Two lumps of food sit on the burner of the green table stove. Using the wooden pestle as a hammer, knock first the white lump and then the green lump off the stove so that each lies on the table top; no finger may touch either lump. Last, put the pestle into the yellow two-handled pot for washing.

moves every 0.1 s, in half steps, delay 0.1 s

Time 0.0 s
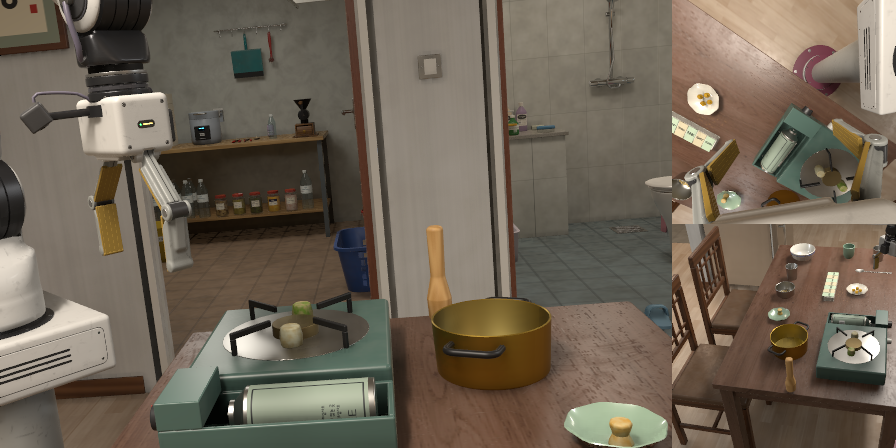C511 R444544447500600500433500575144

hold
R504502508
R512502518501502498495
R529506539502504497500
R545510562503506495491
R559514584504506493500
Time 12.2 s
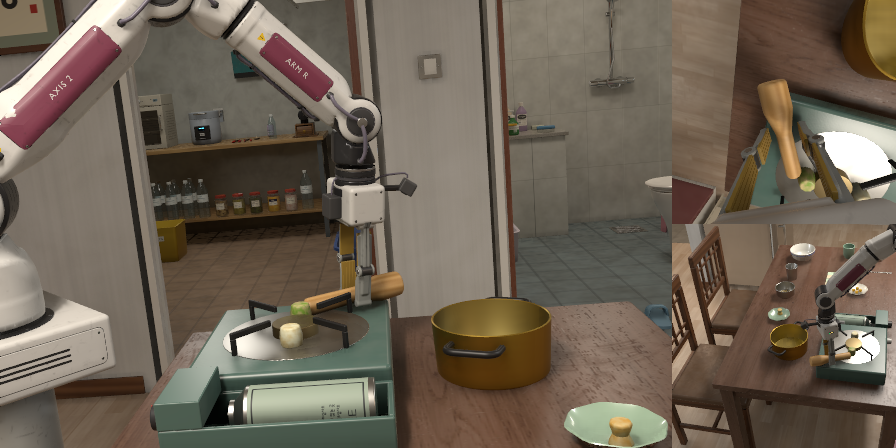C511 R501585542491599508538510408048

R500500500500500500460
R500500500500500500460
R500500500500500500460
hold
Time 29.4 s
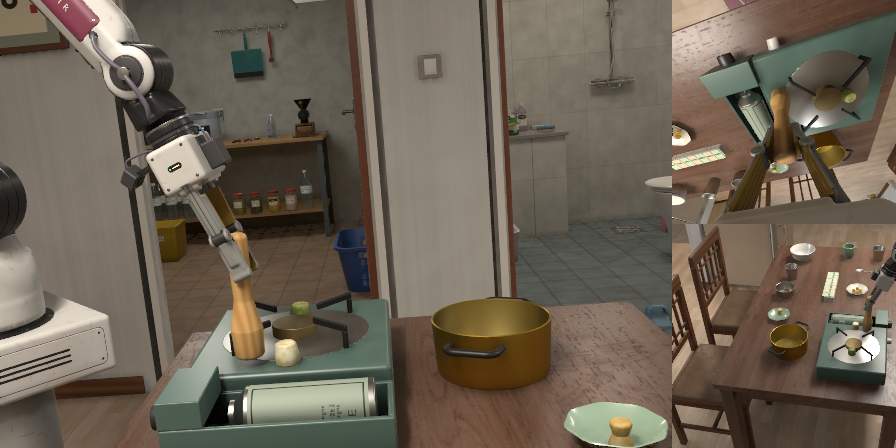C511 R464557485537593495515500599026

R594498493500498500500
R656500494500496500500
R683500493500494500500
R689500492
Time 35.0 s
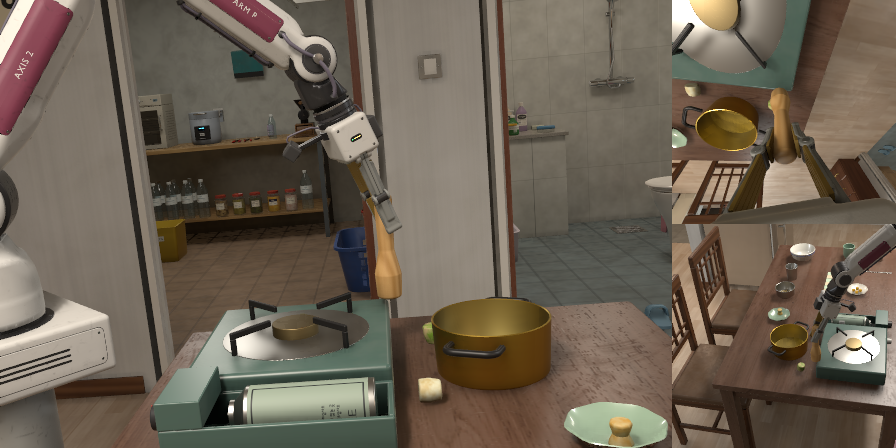C511 R516557542535593510471500596026

hold
hold
hold
hold
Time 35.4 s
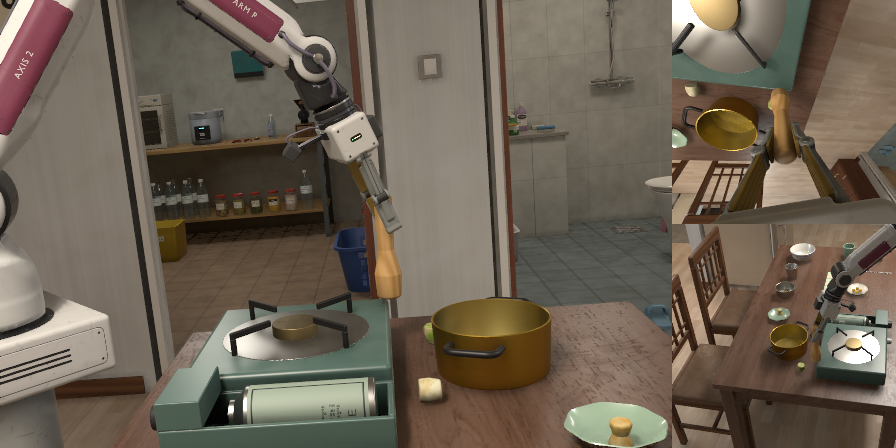C511 R516557542535593510471500596026

hold
hold
hold
hold
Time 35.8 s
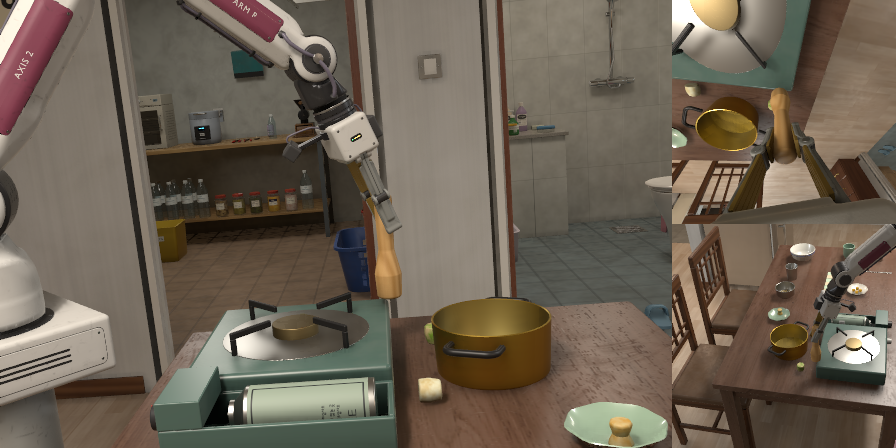C511 R516557542535593510471500596026

hold
R501488498
R505474496
R513448487500502500500
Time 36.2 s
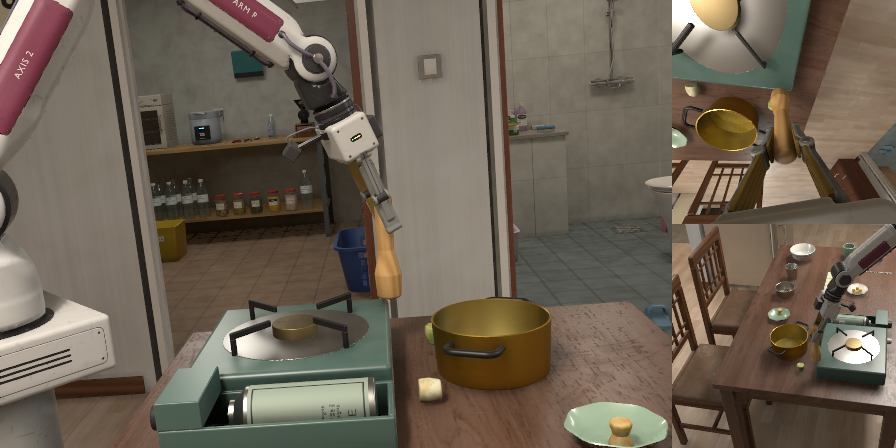C511 R516556542535593510471500596026

R525434474500504500500
R548442450500510500500
R567464429500516500500
R580488414500518500500
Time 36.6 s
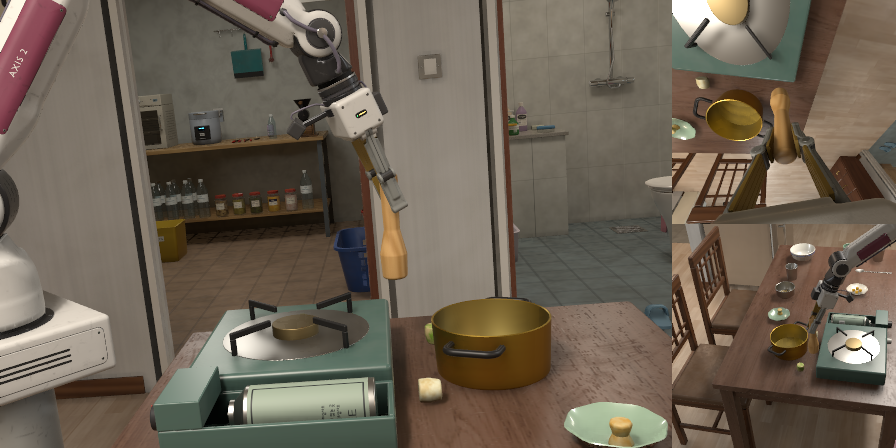C511 R522546537535593509474500597026

R586500408500520500500
R587506407500520500500
R588510410499520497500
R582524415499518497500
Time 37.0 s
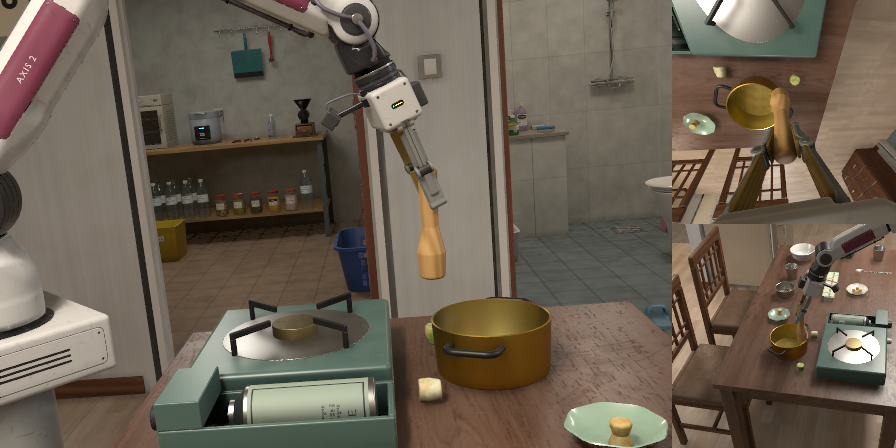C511 R537546521535593506486499599026

R573544424499516497500
R554572442498512499500
R535592463
R517598482
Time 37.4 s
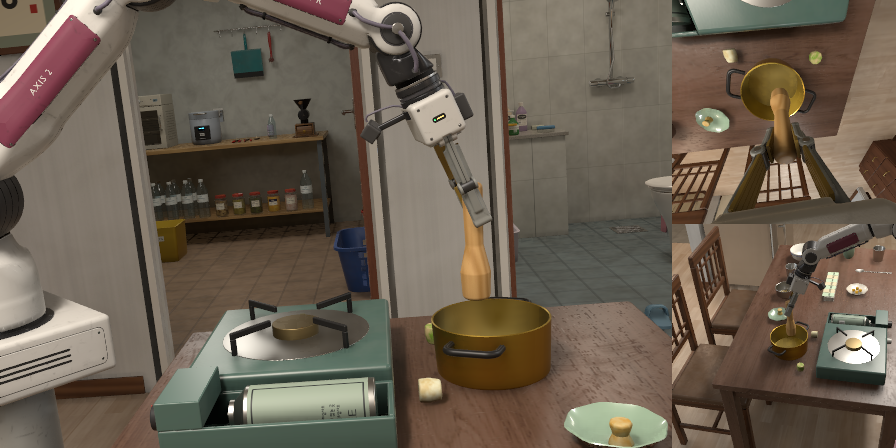C511 R548555508536593502495500600026

R508592491
R502576497
R501558498
R500544500
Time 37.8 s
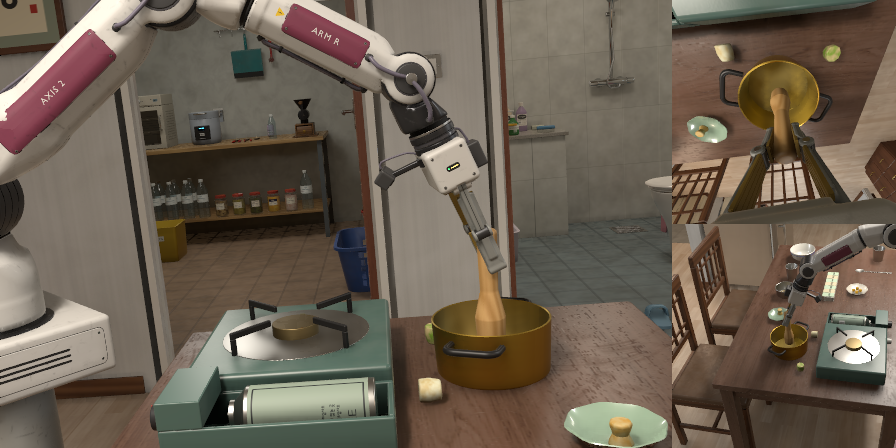C511 R550570506536593501495500600026

R500534500
R500522500
hold
hold
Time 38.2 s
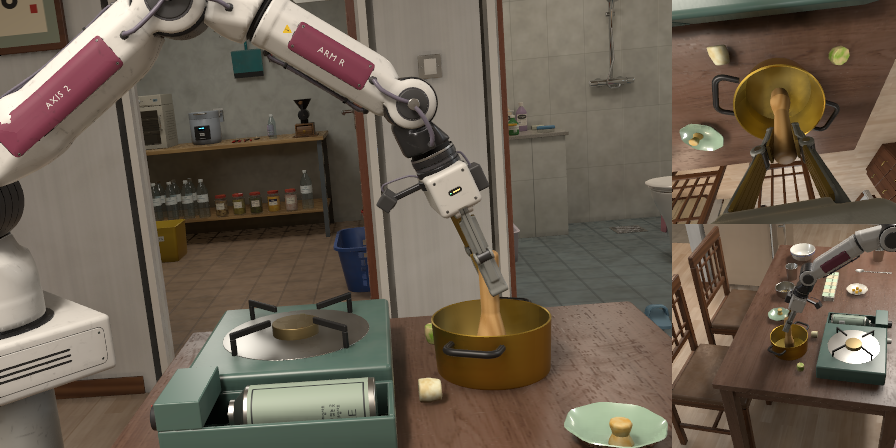C511 R550576506536593501495500600026

hold
R500500500501502498540
hold
hold
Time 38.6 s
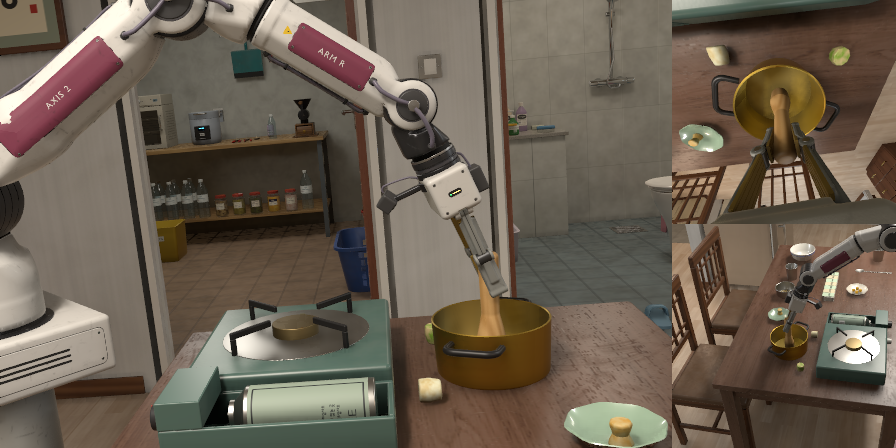C511 R550576506537593501496500600026

hold
hold
hold
hold
